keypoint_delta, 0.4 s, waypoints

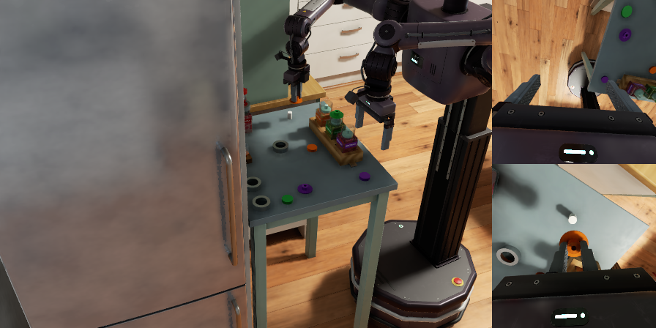R 160 1080 1843, 1 100 -1, 61 0 79, 21. L 320 864 1262, 0 100 0, -42 0 91, 110. Base. Camera 2058, -2 60 80, 100 3 0

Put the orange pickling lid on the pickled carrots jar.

R508464461518501514483501487 L502499500500500500500501500 B500500500
